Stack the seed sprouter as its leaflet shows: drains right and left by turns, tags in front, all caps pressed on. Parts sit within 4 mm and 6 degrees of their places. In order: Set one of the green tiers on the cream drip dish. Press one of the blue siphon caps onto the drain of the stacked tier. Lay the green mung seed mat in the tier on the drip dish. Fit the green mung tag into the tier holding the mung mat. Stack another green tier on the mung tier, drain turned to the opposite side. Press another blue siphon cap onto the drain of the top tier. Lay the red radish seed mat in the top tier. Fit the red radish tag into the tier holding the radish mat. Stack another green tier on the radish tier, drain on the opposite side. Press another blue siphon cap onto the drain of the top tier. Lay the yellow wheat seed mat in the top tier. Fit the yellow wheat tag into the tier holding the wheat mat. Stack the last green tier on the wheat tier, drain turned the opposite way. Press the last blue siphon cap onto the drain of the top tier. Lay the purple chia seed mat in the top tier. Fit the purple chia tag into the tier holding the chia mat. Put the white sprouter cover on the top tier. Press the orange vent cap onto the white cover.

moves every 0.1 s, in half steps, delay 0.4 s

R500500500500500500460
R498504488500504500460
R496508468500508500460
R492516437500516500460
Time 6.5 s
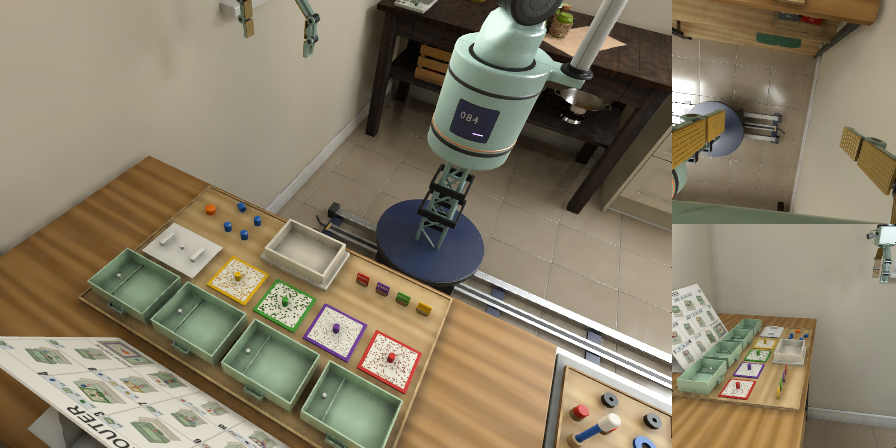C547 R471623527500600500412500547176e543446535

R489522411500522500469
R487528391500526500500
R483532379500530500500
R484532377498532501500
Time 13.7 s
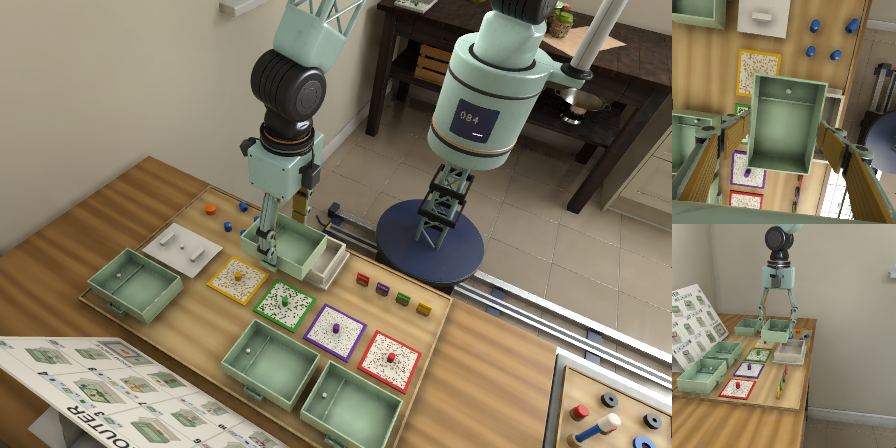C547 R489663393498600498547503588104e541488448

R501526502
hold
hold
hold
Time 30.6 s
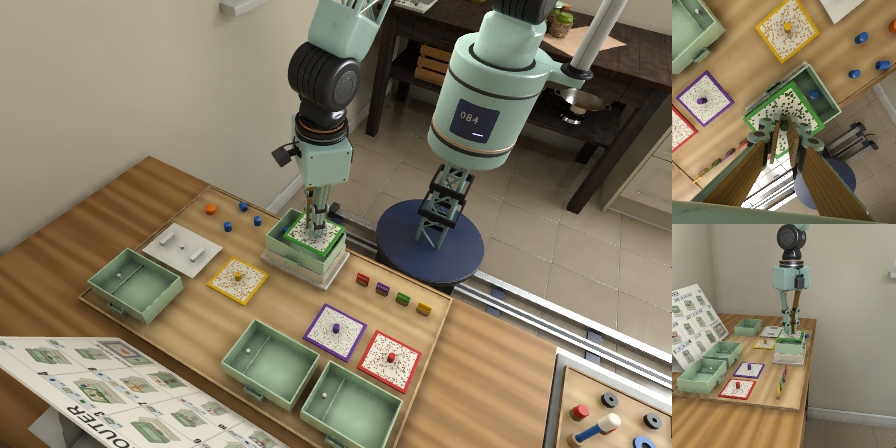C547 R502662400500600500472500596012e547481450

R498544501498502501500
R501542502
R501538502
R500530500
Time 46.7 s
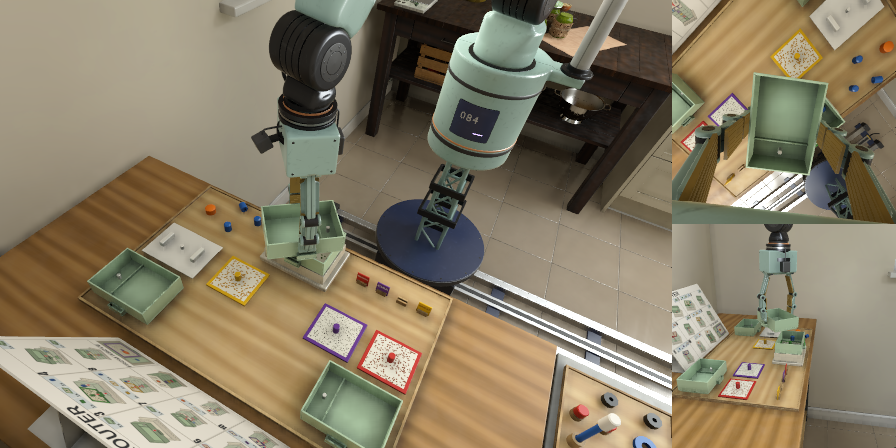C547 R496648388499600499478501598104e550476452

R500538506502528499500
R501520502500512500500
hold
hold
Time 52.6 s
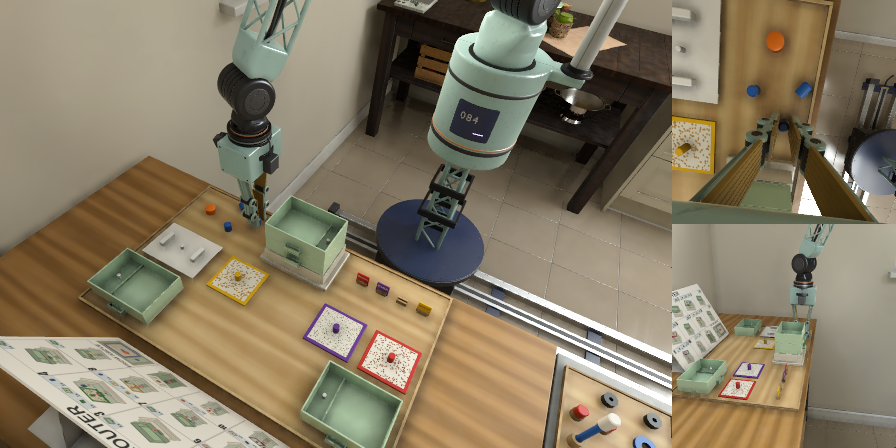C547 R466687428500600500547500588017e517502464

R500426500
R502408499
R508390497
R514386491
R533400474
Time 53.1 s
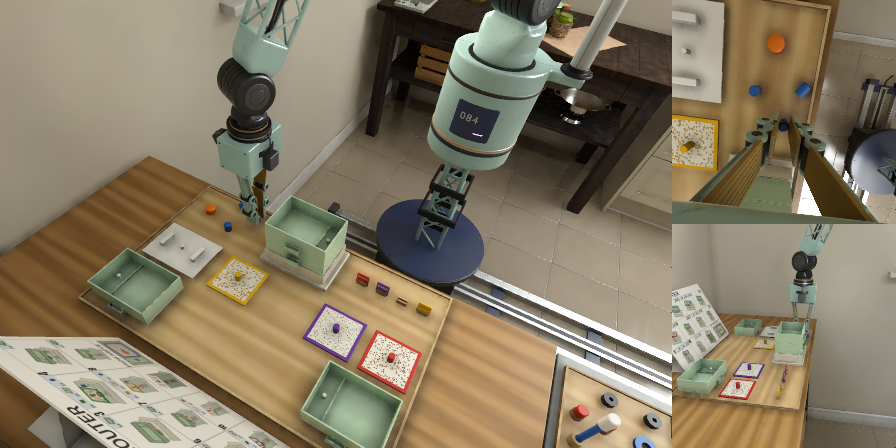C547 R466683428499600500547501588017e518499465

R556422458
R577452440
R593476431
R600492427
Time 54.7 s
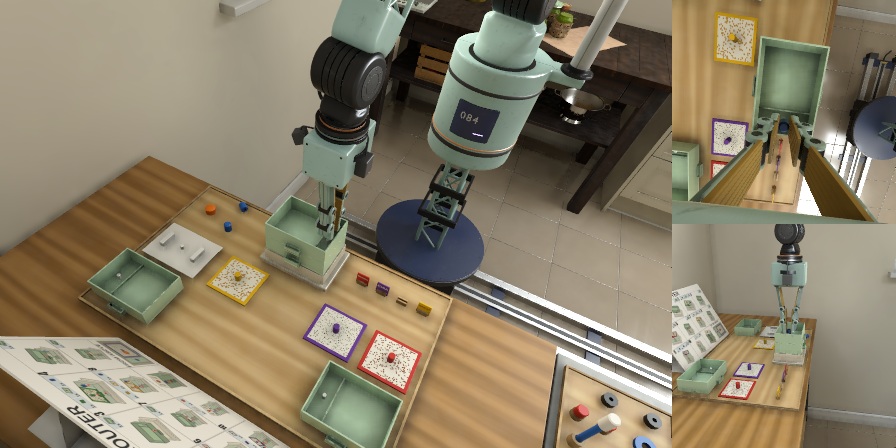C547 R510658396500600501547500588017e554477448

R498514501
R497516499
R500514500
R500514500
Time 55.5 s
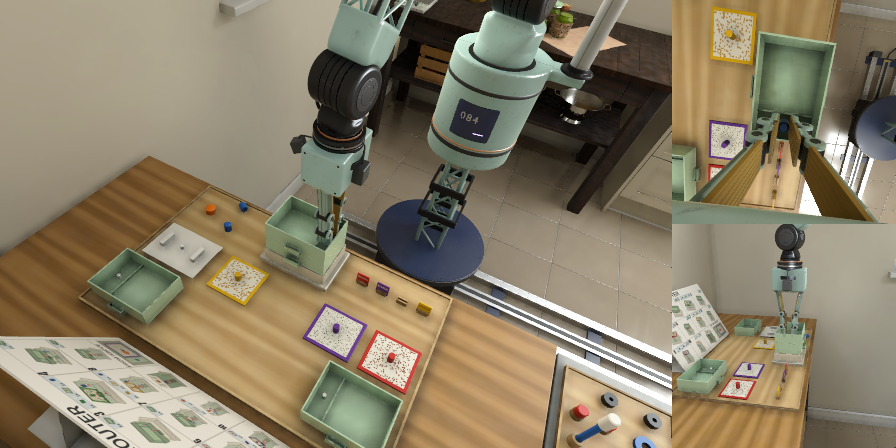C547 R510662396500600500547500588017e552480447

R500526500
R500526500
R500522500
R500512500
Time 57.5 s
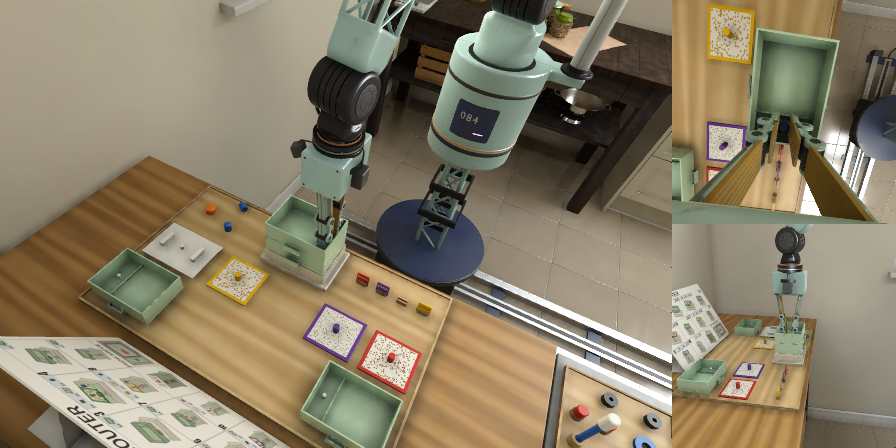C547 R510665396500600500548500588017e551481446

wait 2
R500482500
R500462500500496500500
R500436500500488500500
R502426499500482500500
R505432490500480500500
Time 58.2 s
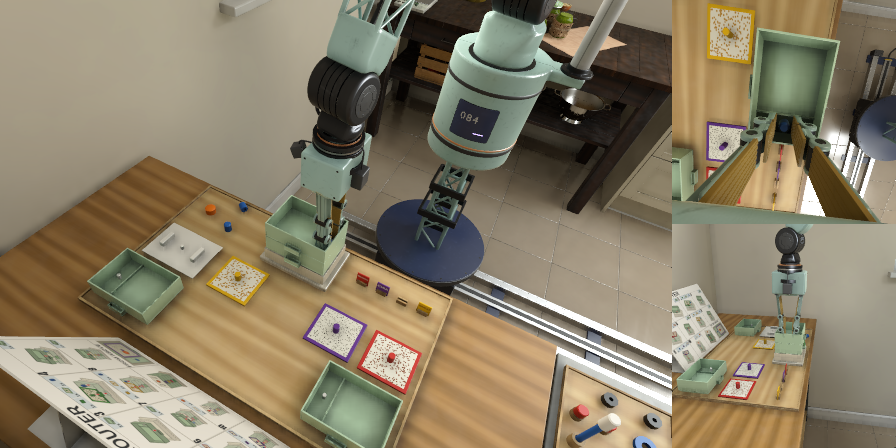C547 R510665396500600500548500588027e551482446

R514452478502480499507
R524488458502478499500
R537516441502478499500
R548538423502476499500
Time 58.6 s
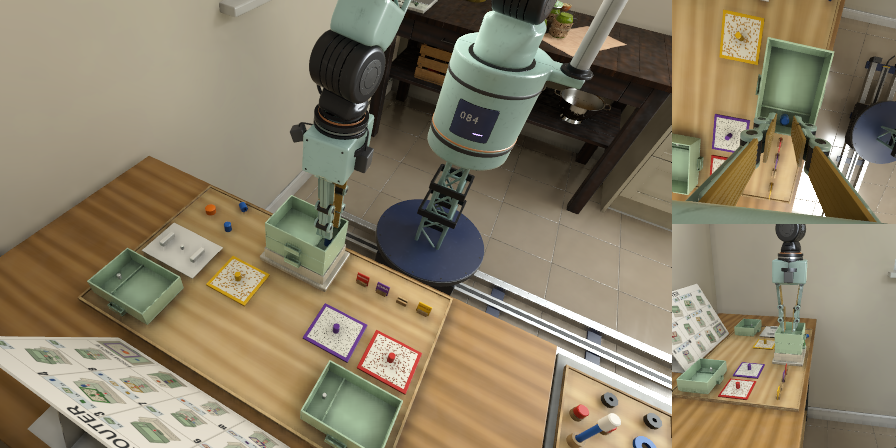C547 R510653396500600499541501591027e555474451

R554548410500472500500
R557552405498470501500
R557550407497472499500
R557552407497472499500
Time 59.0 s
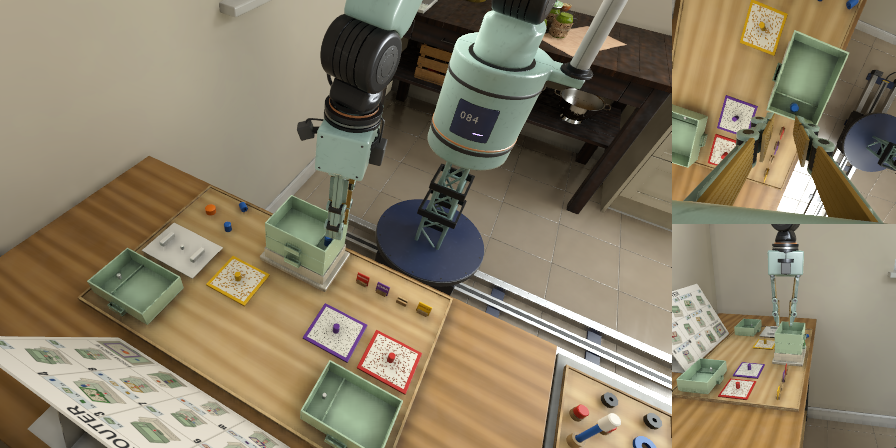C547 R514648388500600500526500597034e560473448

R557552407496470499500
R559550404496470499500
R556550408496472499500
R549548420496474501500
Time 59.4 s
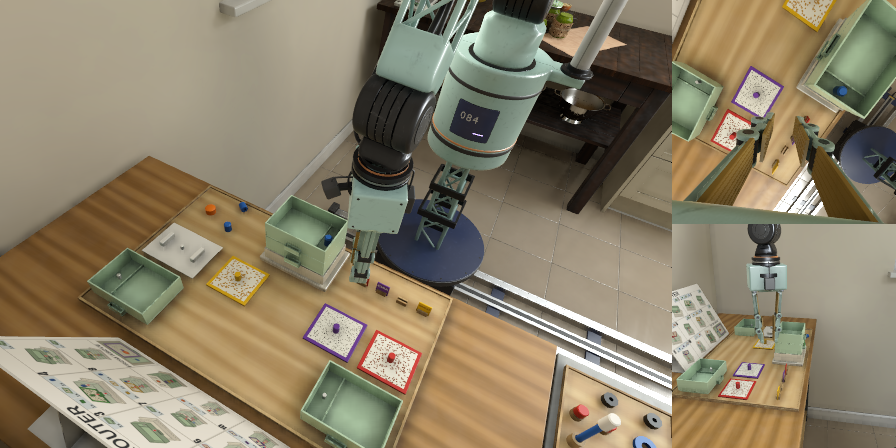C547 R526659368500600501505499600034e566484433

R540546438496478499500
R523544463494484500500
R507542483494490500500
R501524496496496499500
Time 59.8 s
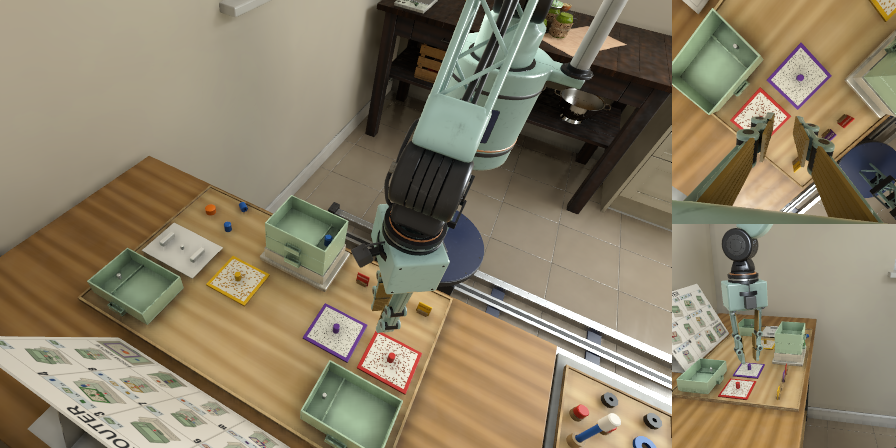C547 R538669349500600502484498599034e573498419

R500508500
hold
hold
R497514499
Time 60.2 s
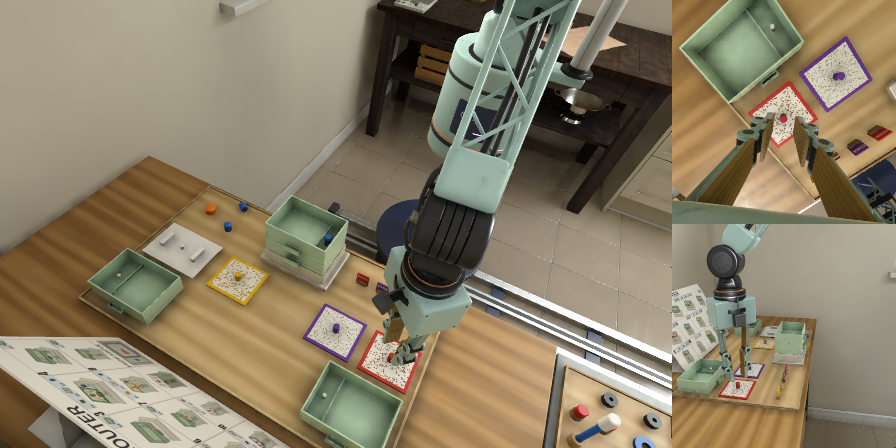C547 R544678340500600502472498596034e576507412

R497528499
R498538501
R498534501
R500520500
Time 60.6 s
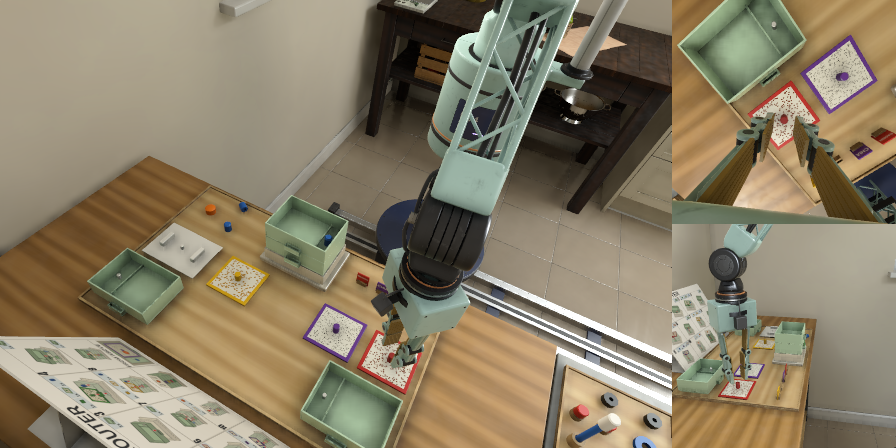C547 R544680340500600500471500596034e576507412

R500506500
hold
R500500500498500501474
hold
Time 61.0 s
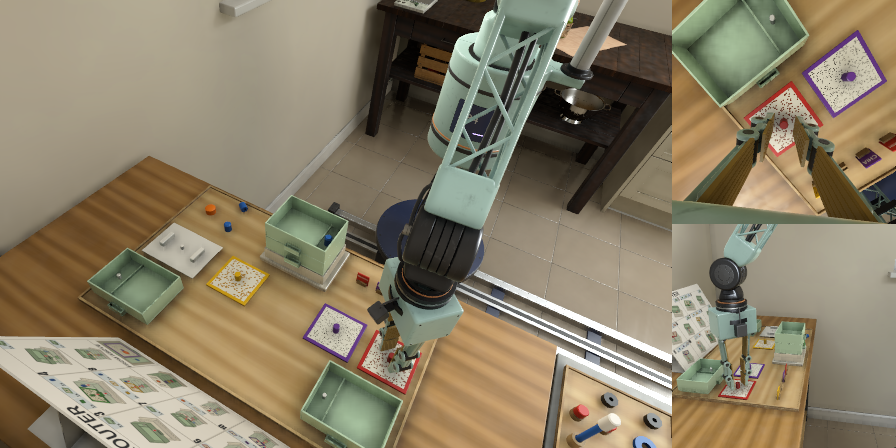C547 R544686340500600500471500596034e575512410

R500500500500500500500
hold
hold
hold
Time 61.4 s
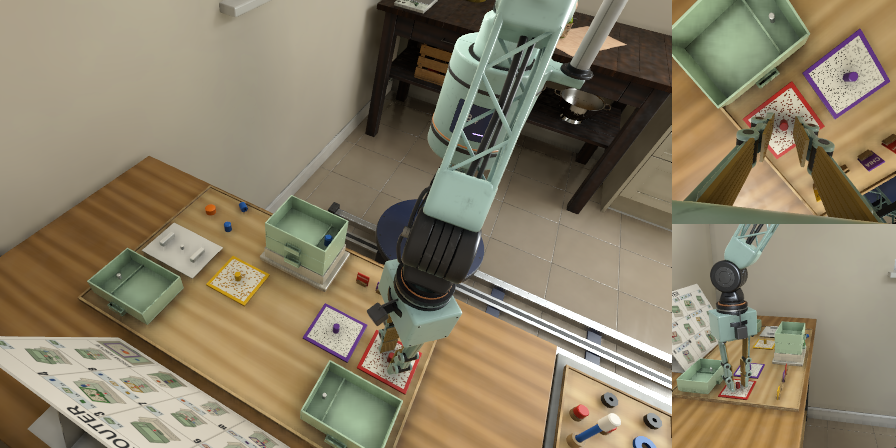C547 R544687340500600500471500596034e575513410

hold
R500500500500500500495
hold
hold
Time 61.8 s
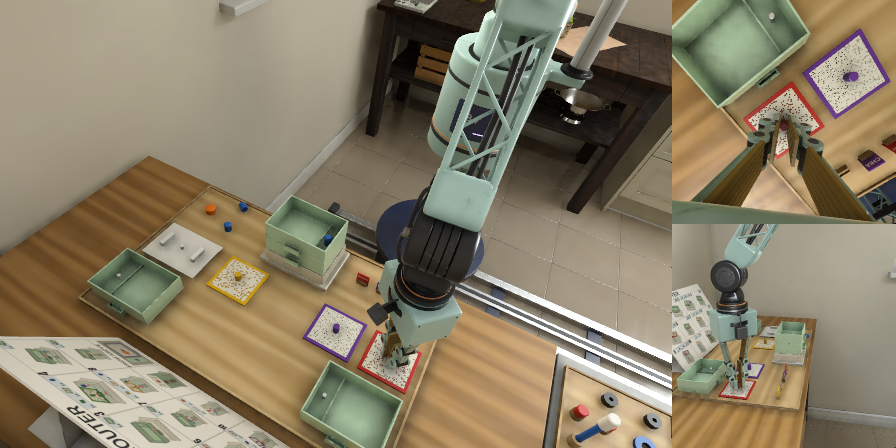C547 R544687340500600500471500596012e575513410

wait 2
R500478500
R500454500
R497420503
R493402511
R477392531
R459398554
R441422577
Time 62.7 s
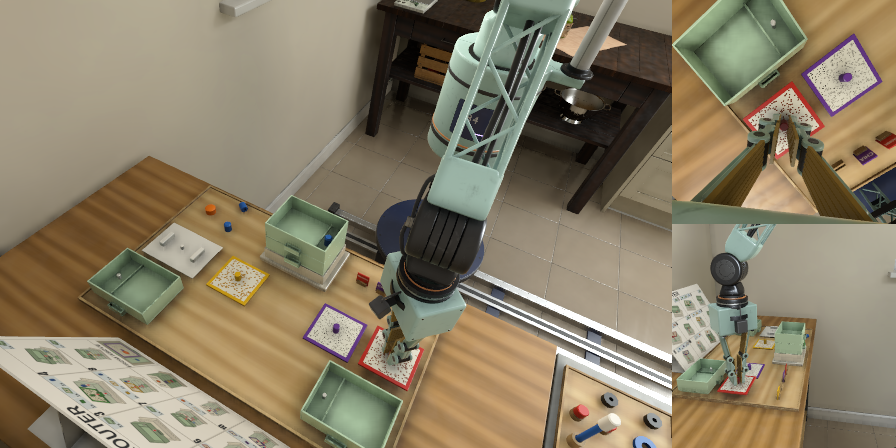C547 R544681340500600499471501596012e575509411

R431446590
R424462599
R422468602
R422468602
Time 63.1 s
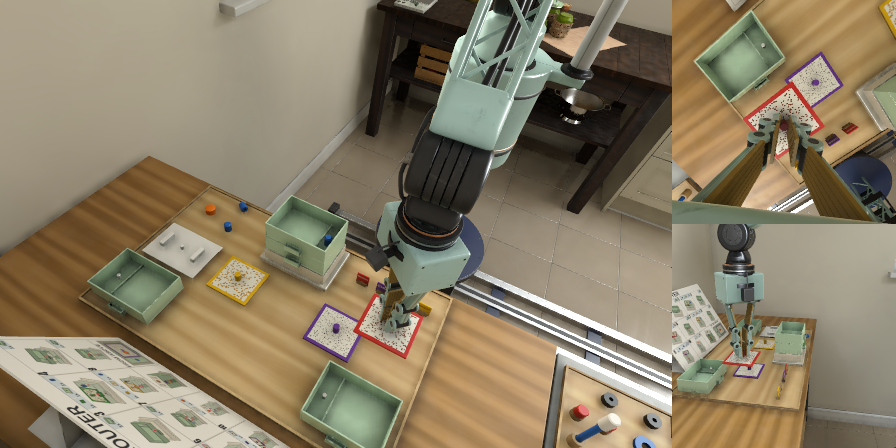C547 R538659347499600498471502596012e575492421

R422470602504502501500
R422470602
R422468600
R425470599
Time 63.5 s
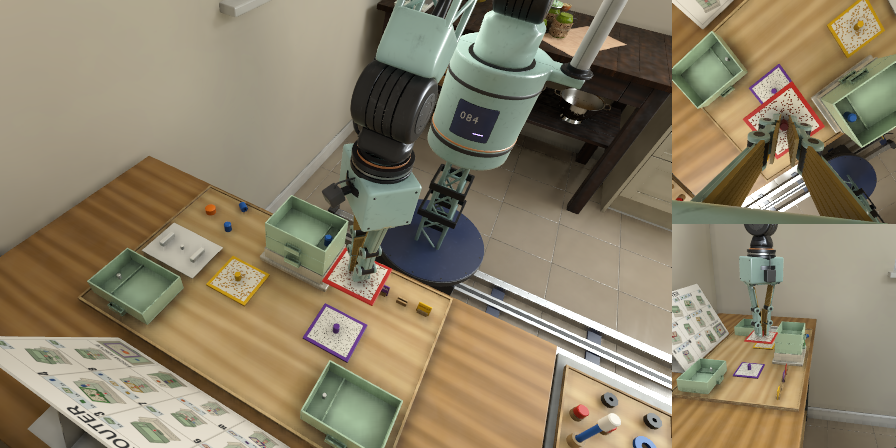C547 R522651368500600498471502596012e566481436

R429478591
R443504576
R459530554
R476546529
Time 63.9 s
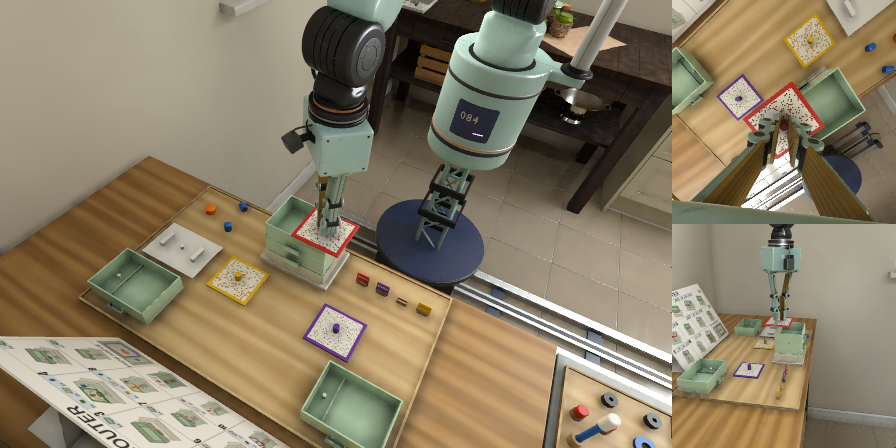C547 R506644389500600498472502596012e557473450

R491548511
R499532503
hold
hold
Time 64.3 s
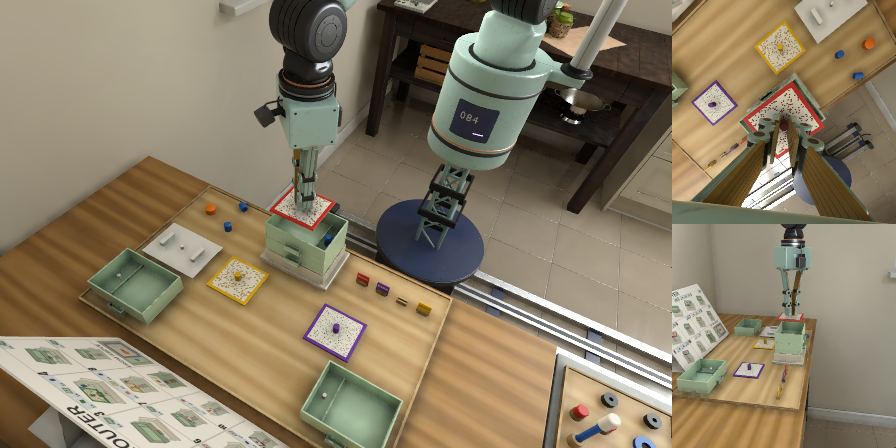C547 R495645403501600499472502596012e549471459

hold
hold
hold
R497516499
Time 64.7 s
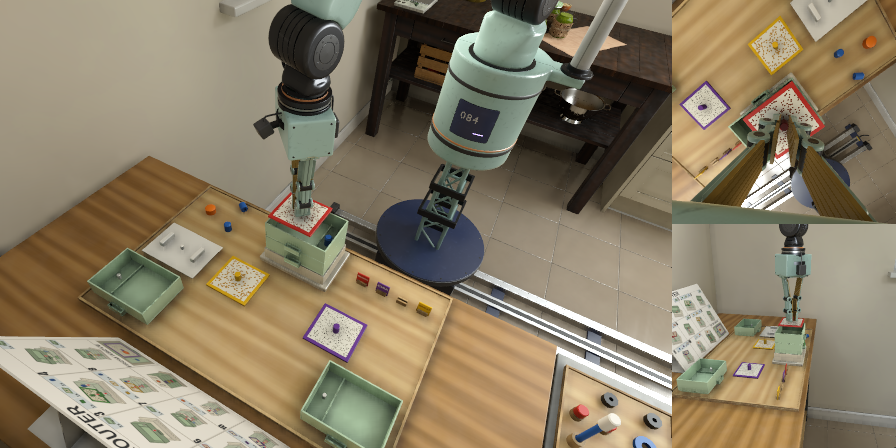C547 R494651405500600500472500596012e547475457

R497532499
R497544499
R500544500
R501536502
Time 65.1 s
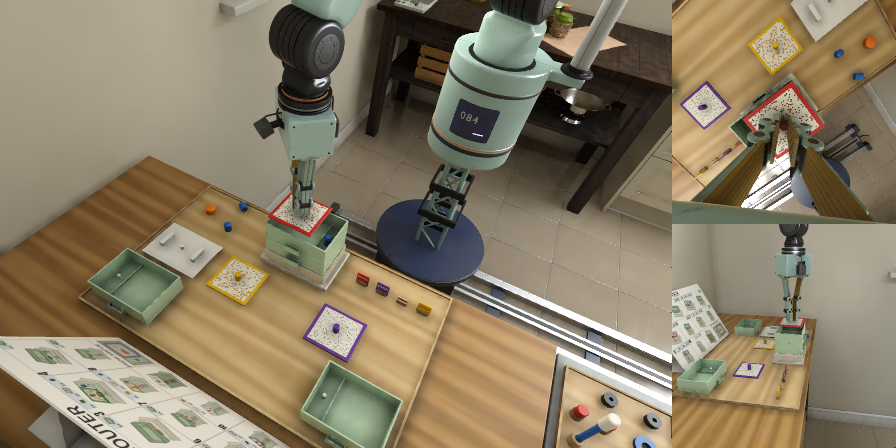C547 R494651404500600500472500596012e547475457

R501530502
R500520500
R500518500
hold
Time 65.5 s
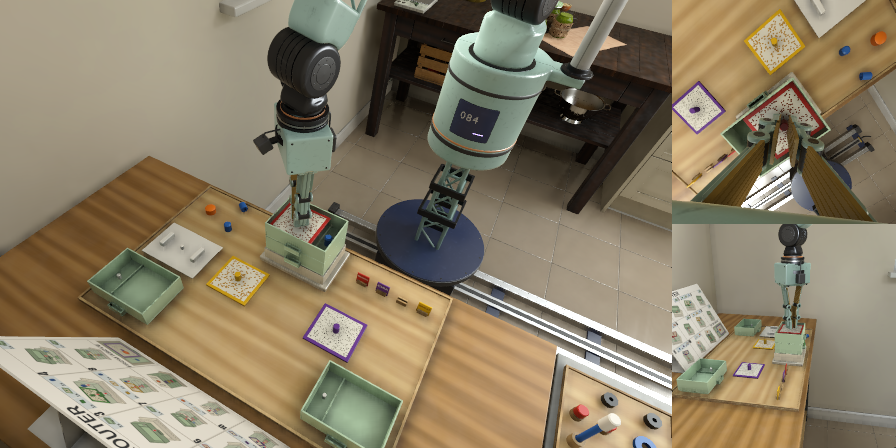C547 R494660404500600500472500596012e543480454

hold
hold
hold
R500500500500500500515
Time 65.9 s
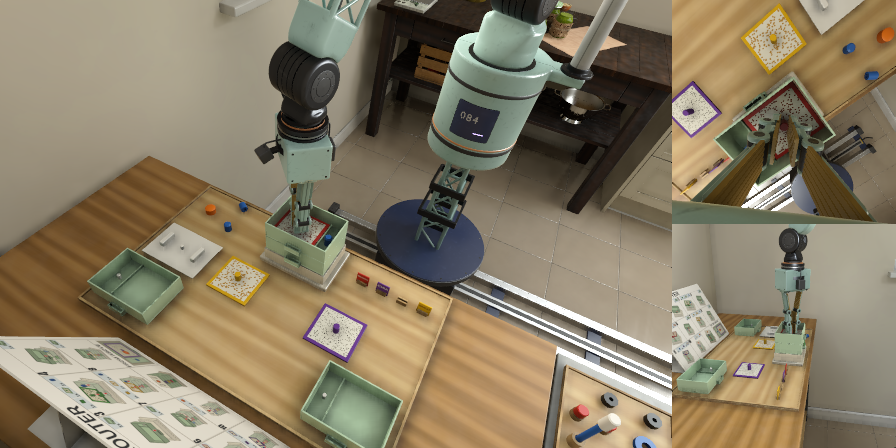C547 R494665404500600500472500596013e542483453

hold
hold
hold
hold
hold
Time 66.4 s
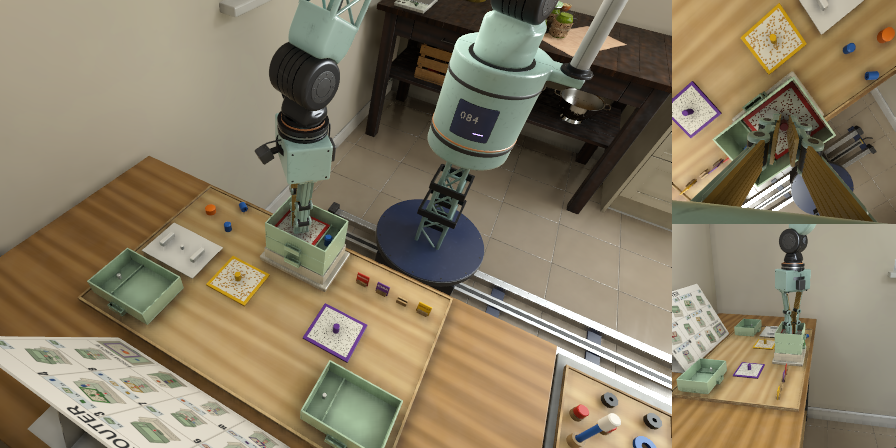C547 R494665405500600500472500596013e542483452

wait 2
R500484500
R502466499500496500500
R513446496500486500500
R528440489500478500509
R554452478502472499500
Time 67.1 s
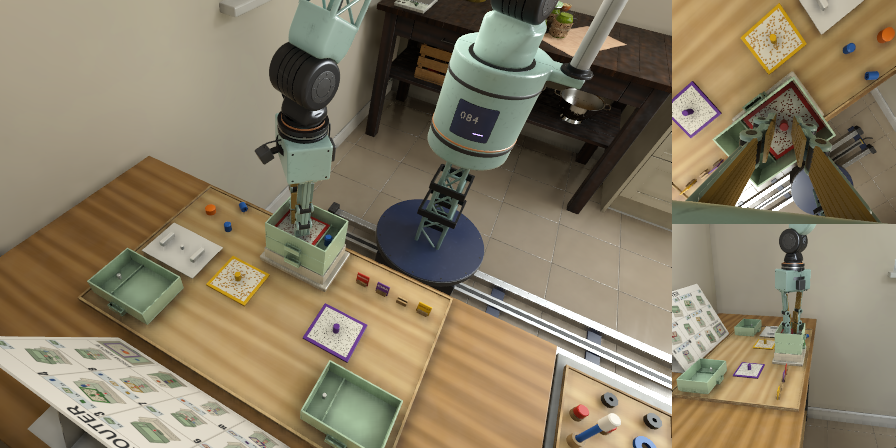C547 R494665405500600500472500596028e542483453

R576470468502468499500
R596488459502466499500
R604496457500466500500
R604510459499466498500
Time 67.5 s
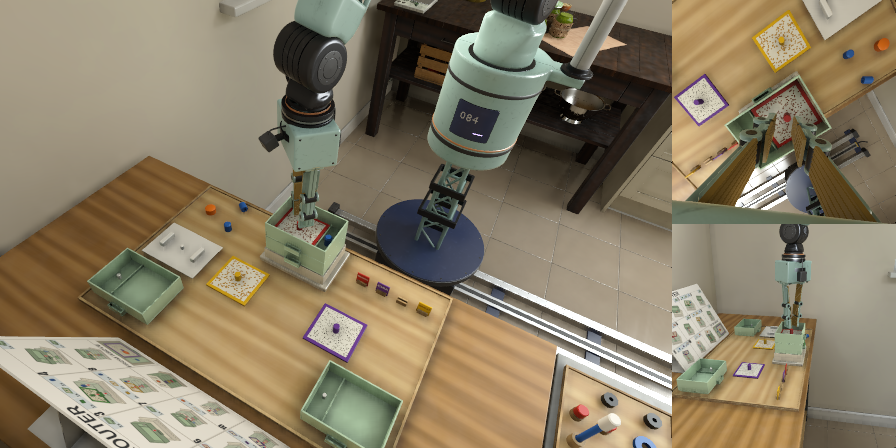C547 R496657404500600499466500594028e547476455

R597528461501462497500
R574556469501460497500
R552580478499462496500
R526594489499466496500
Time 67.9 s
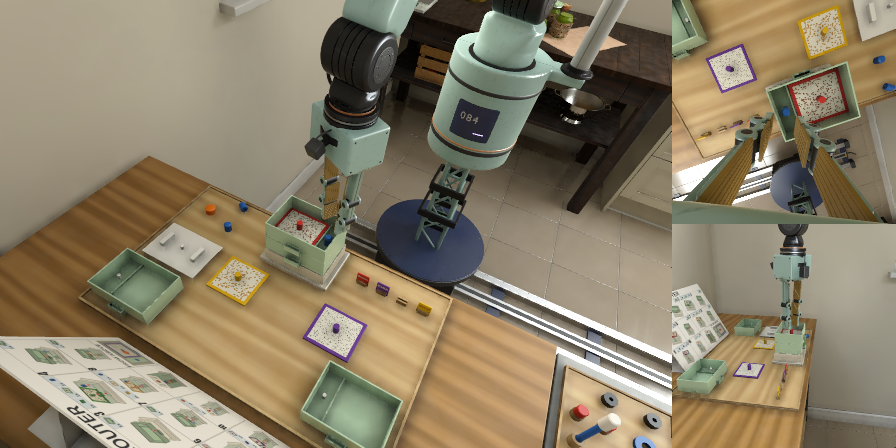C547 R516651396499600500442499581037e560471450

R509592497499472496500
R502574499497480499500
R498552501497488499500
R501522502
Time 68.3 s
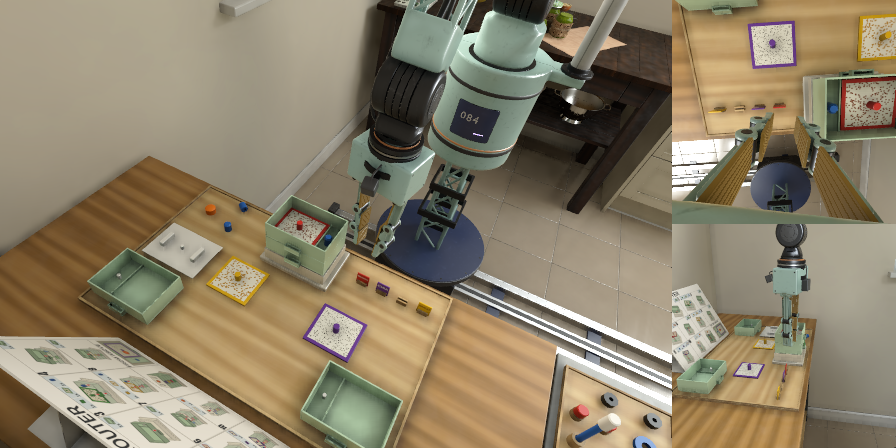C547 R532662389499600501421499562037e566476440

hold
hold
hold
R498512501500498500500
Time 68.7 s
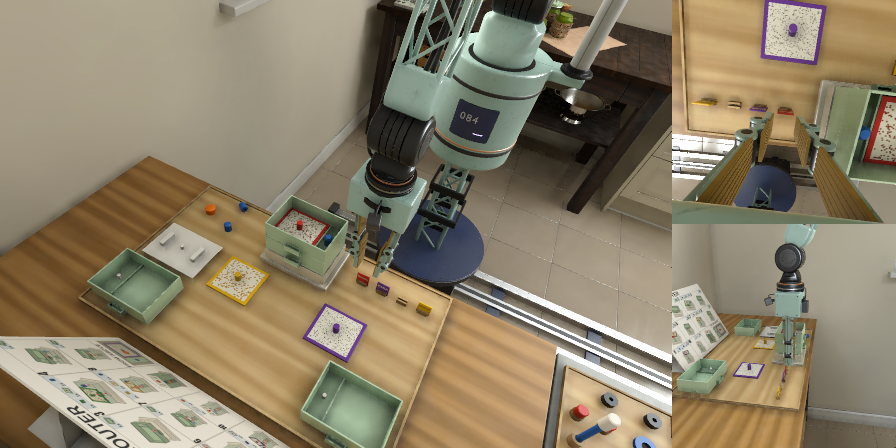C547 R534677388500600501412500548037e562487433

R496522501500496500500
R496530501
R497528499
R500518500
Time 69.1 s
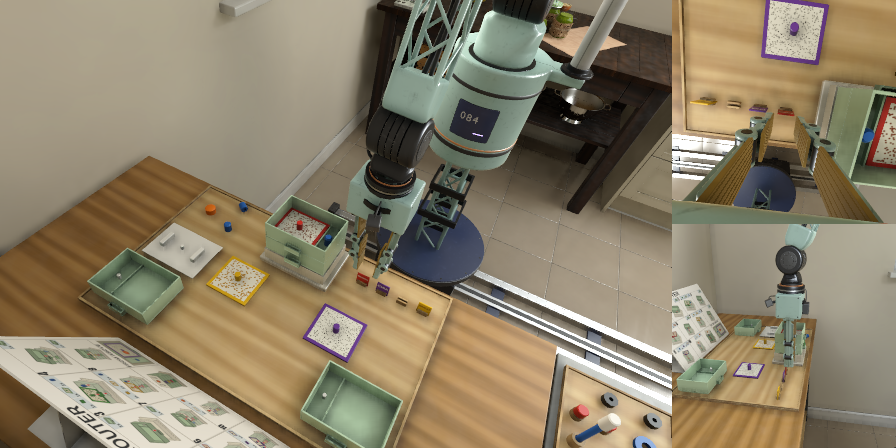C547 R534678388500600500412500548037e562488432

hold
hold
R500498500500500500485
hold
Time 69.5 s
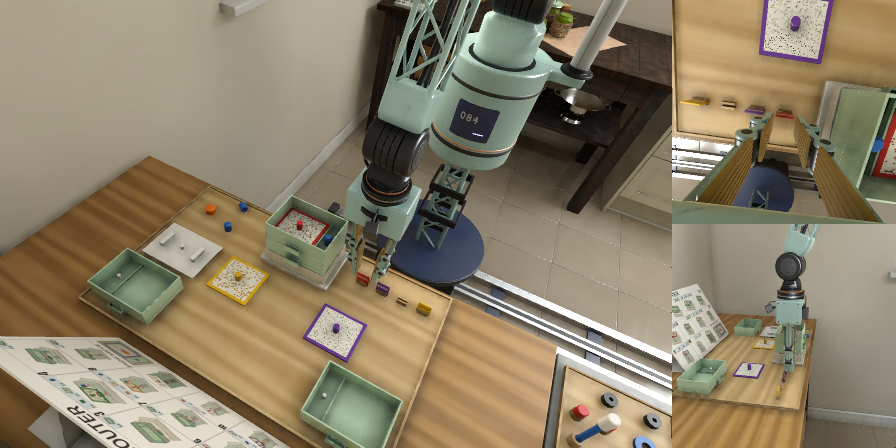C547 R533684389500600500411500546037e560492430

hold
hold
hold
hold
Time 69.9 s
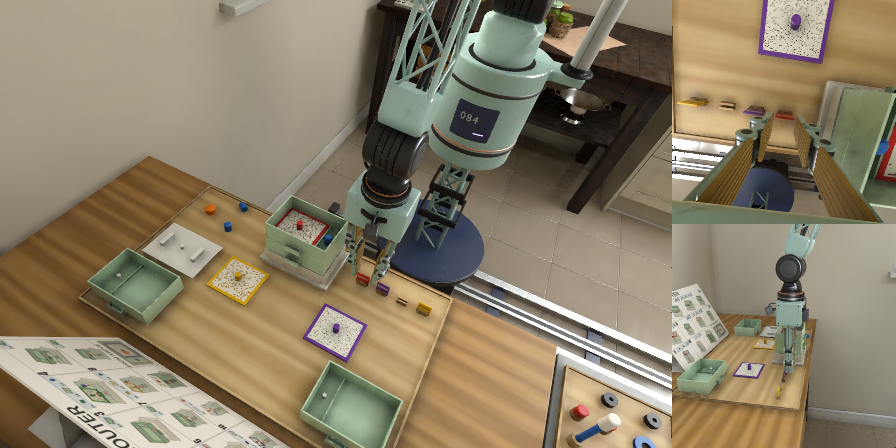C547 R533684389500600500411500546037e560493430

R500482500
R500458500
R500426500
R499406498500500500500
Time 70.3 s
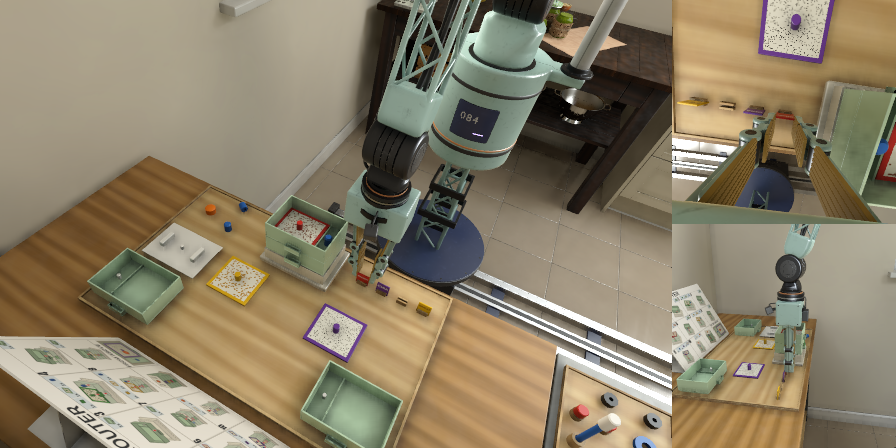C547 R533684389500600500411500546029e560493430

R499386503
R492378509
R474386530
R456402551
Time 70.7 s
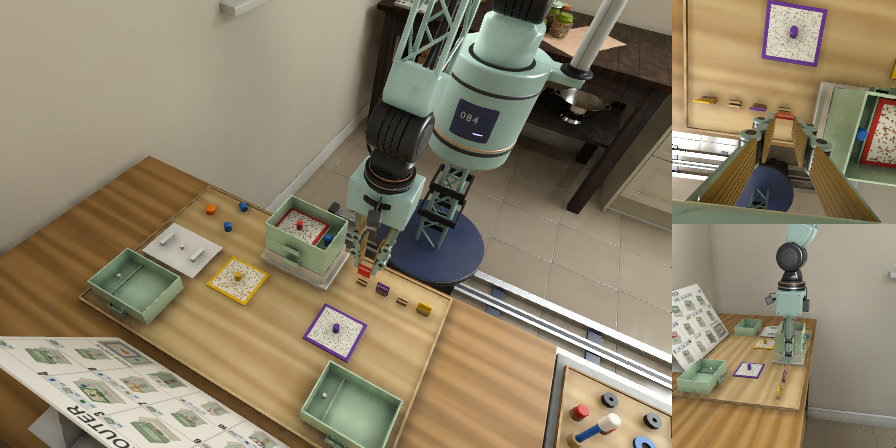C547 R533673389500600499411500546029e562486434

R436430572501502497500
R421456585
R418488589
R425512584504502501500
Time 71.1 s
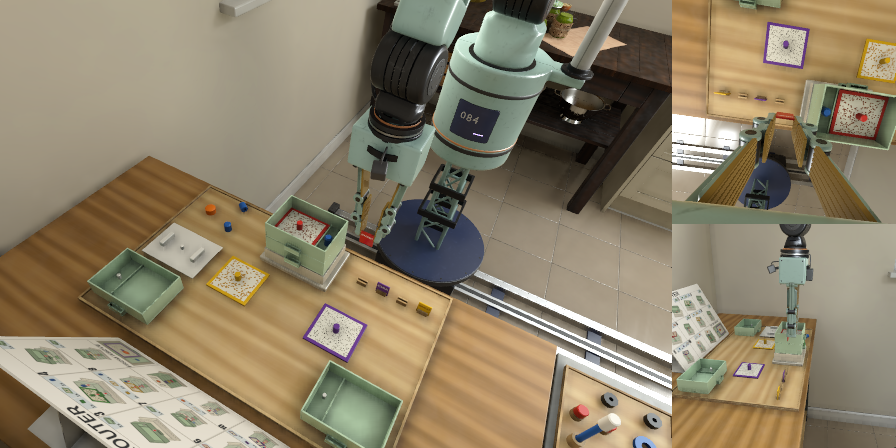C547 R530649393499600499411500546029e568469447

R444546565
R461572542
R480574522
R494558508
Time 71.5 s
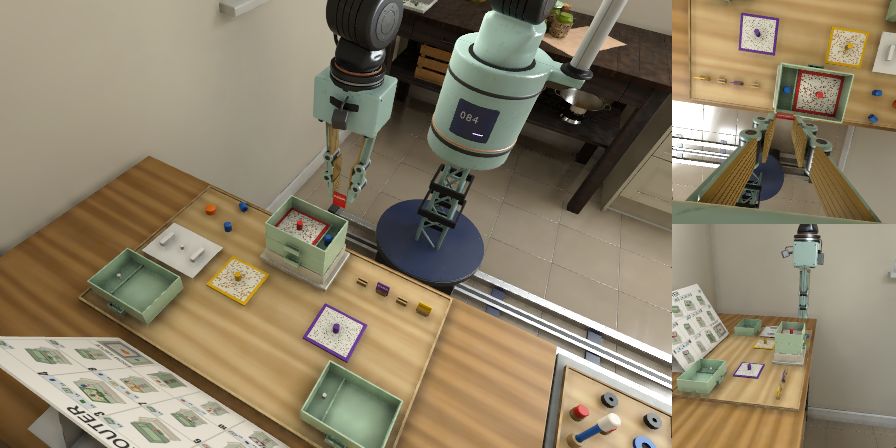C547 R514641410501600498412502547029e561461462

R501530502
R500512500
hold
hold
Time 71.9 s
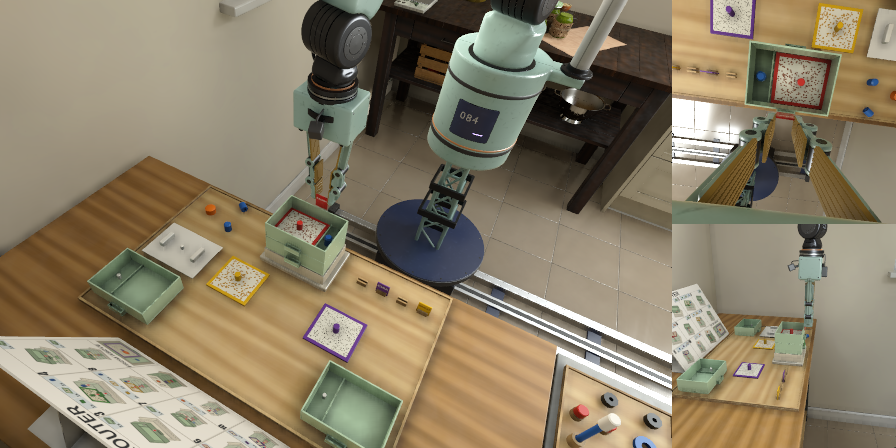C547 R507654418501600500412501548029e550468462

R499510498
R497516499498500501500
R497520499
R501518502
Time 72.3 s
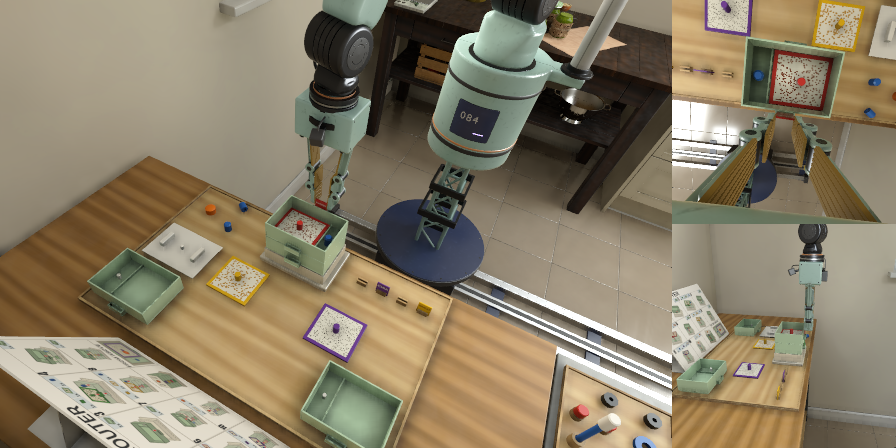C547 R507657418500600500412500548029e549470460

R500516500500494500500
R498512501500490500500
R498506501500492500500
hold
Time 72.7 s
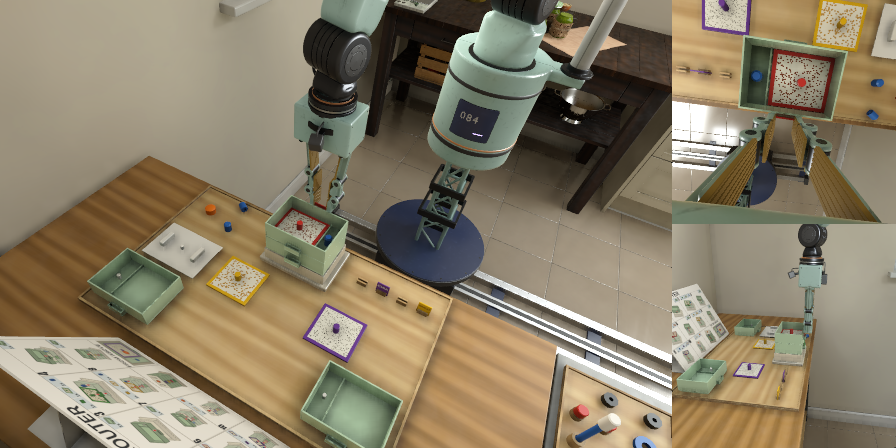C547 R507660418500600500412500548029e548472459

hold
R500500500500500500510
R500500500500500500509
hold
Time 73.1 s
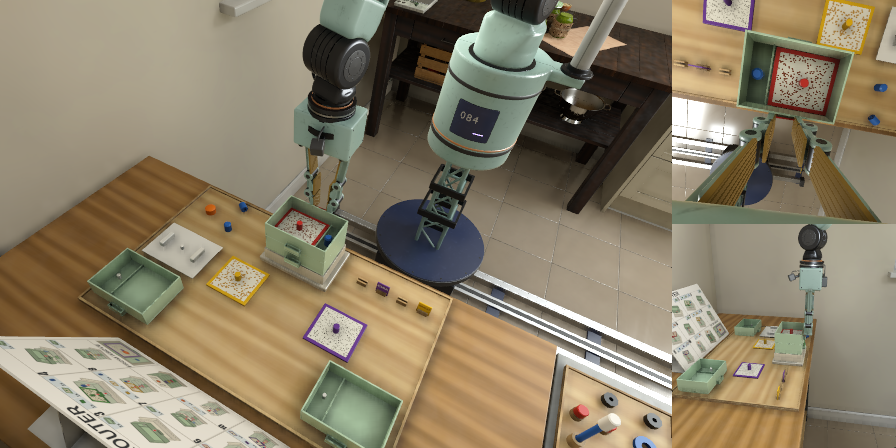C547 R506662418500600499410500543029e547474458

hold
hold
hold
hold
hold
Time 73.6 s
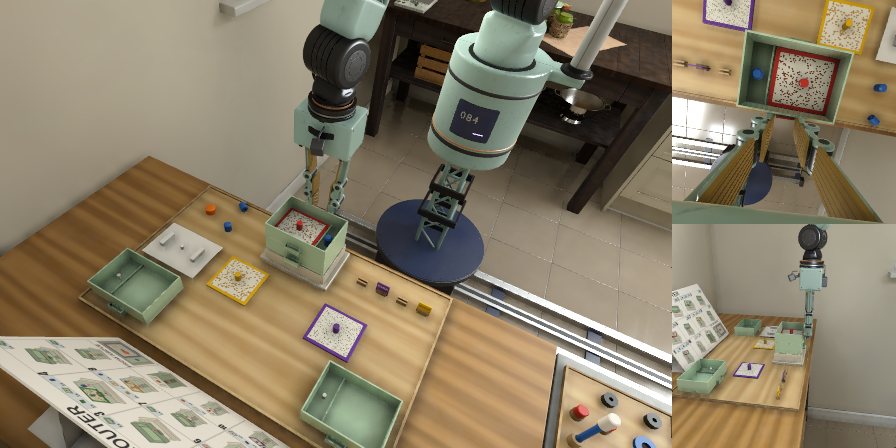C547 R506662418500600500410500543038e547474458

R500482500500498500500
R500458500500494500500
R500430500500484500500
R501420496500474500500
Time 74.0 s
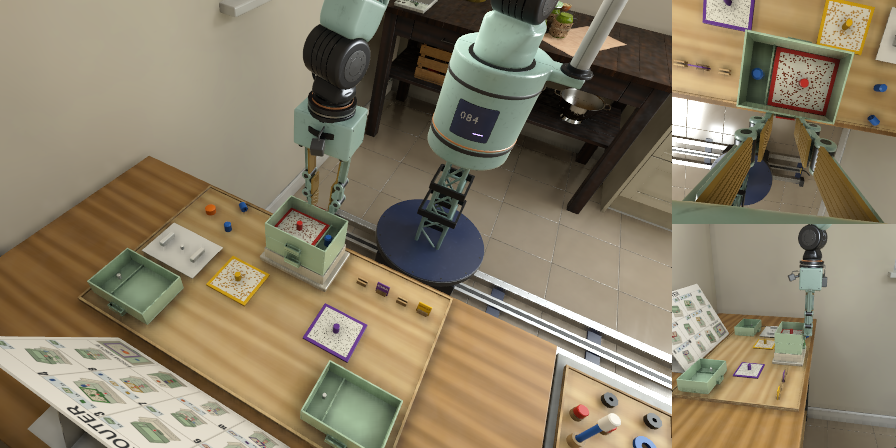C547 R506662418500600500410500543038e547474458

R504430482502468499500
R508454461502466499540
R510490429502464499540
R514516404501464497540
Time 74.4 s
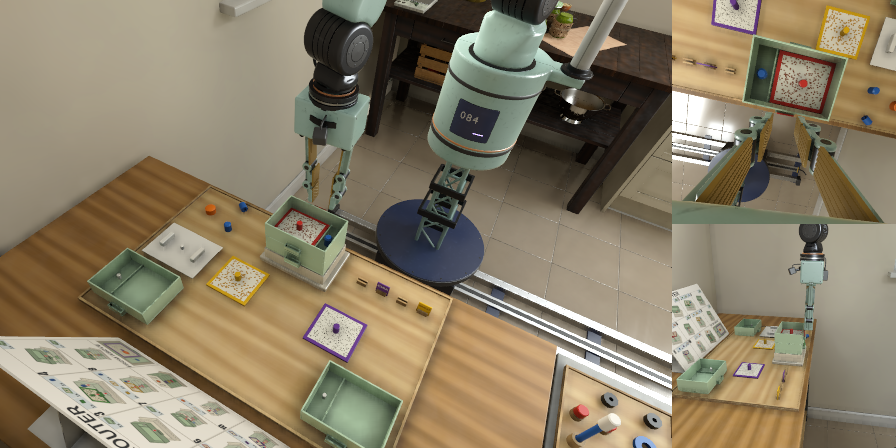C547 R506656418500600499408500540038e550468462

R516530385499460498540
R518534378498458501540
R520532375498458501540
R521534373496458501540
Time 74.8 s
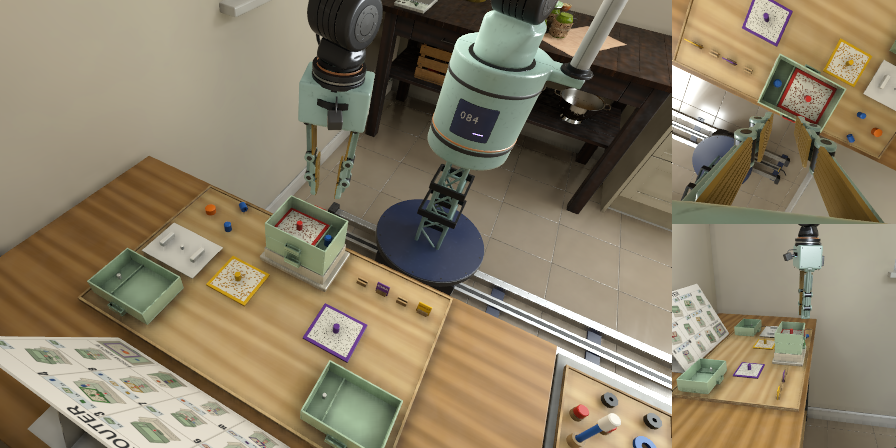C547 R508643410499600500401500514042e556464462

R520536375496456501500
R520534377496456501500
R519534373496458499500
R519534373494458500500
